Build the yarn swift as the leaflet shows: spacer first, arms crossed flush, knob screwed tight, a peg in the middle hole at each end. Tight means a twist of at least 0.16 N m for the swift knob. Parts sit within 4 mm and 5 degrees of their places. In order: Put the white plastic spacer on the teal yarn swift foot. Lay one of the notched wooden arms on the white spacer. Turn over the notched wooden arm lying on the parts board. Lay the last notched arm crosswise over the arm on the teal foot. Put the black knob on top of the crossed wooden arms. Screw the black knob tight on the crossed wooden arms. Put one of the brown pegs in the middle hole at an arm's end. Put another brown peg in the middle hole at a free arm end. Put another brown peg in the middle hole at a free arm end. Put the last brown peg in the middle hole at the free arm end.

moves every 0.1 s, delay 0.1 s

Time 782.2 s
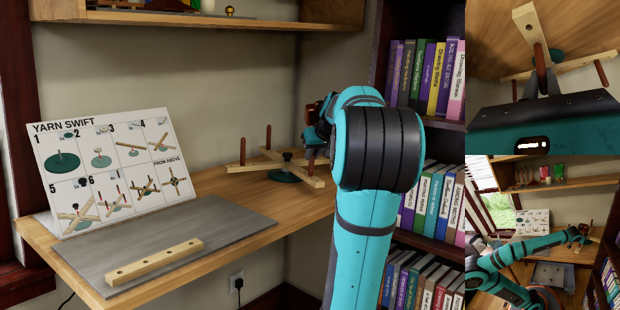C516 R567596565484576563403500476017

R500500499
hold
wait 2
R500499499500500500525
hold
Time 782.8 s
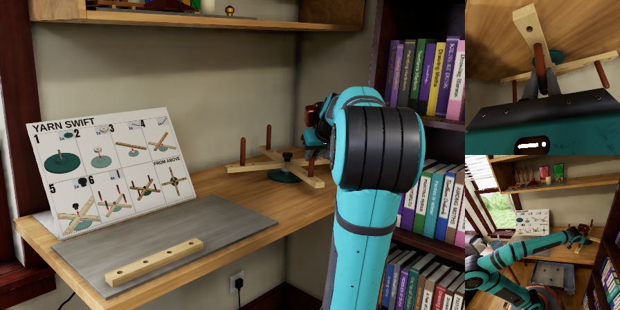C516 R567597565484576563403500476017

hold
hold
hold
hold
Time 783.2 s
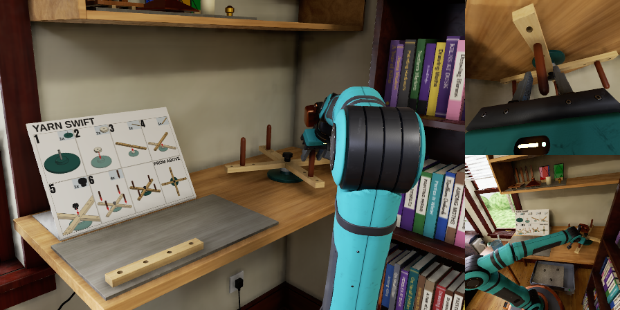C516 R567597565484576563403500476042

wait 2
R502493492
R503486484
R499476471
R491470460500501500500
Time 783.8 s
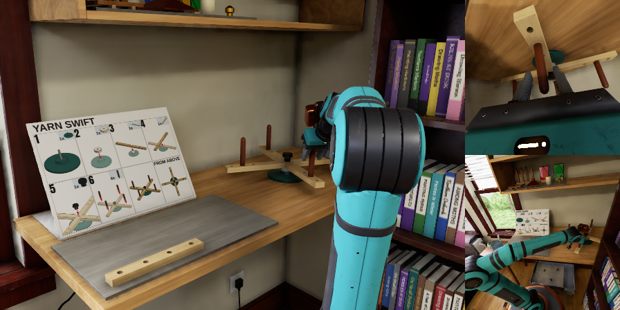C516 R568596563484576563403500476042

R473471453
R456475451501502500500
R444482451501502500500
R441486452501502500500
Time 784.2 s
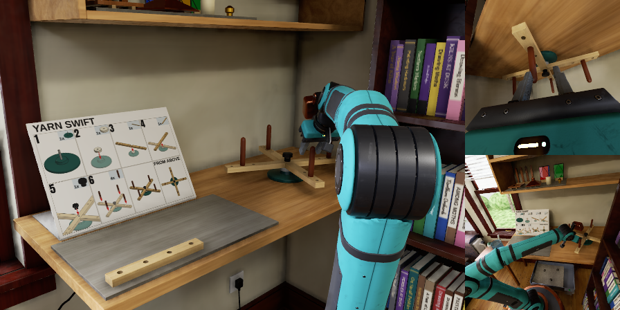C516 R561587550485576564403500477042

R444490455501502501500
R448493459501502501500
R452495462501502501500
R454497465501502500500
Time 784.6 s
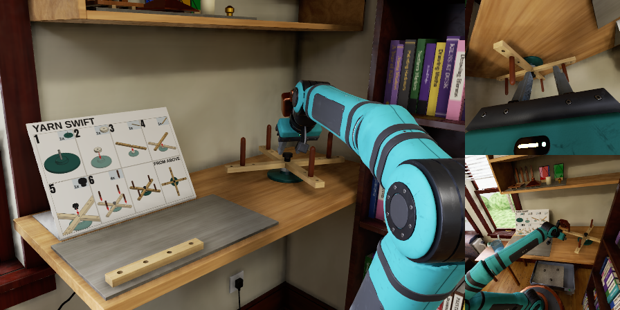C516 R544584536487575565402501480042

R456498466500502500500
R457500467500502501500
R458500468500502501500
R458501468500502501500
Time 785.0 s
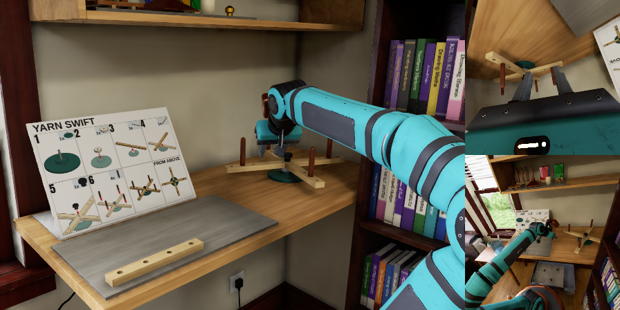C516 R530583524489574566402501482042

R458501468
R458503468501501500500
R457504468500501500500
R457505468500502500500
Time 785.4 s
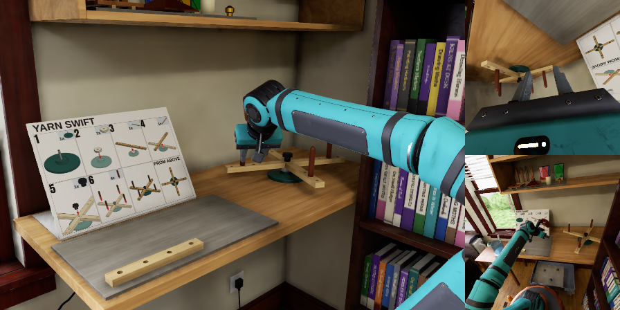C516 R517583514491574567401501485042

R455507467
R454509466500501500500
R457510468500501500500
R463510473
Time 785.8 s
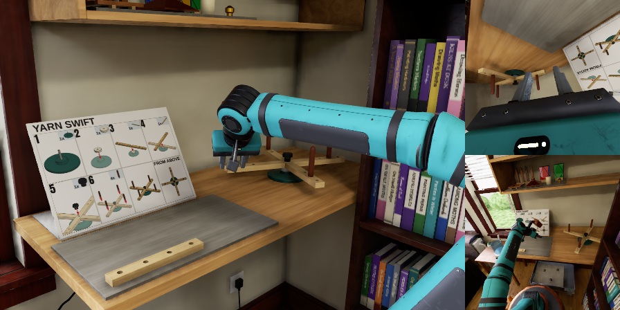C516 R503585503492573568401501487042

R473509480
hold
hold
hold
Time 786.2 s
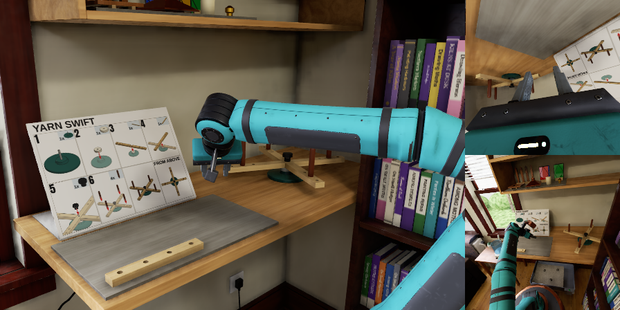C516 R494588496493573568401502488042

hold
hold
hold
hold
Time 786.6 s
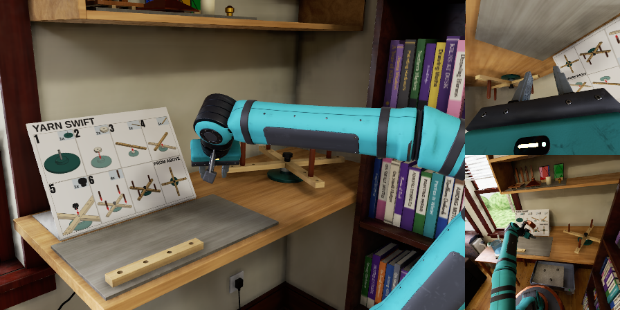C516 R493588496493573568401502487042

hold
hold
hold
hold
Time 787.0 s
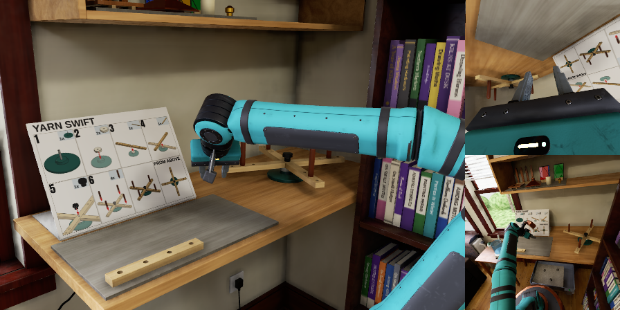C516 R493589496492573568401502487042

done
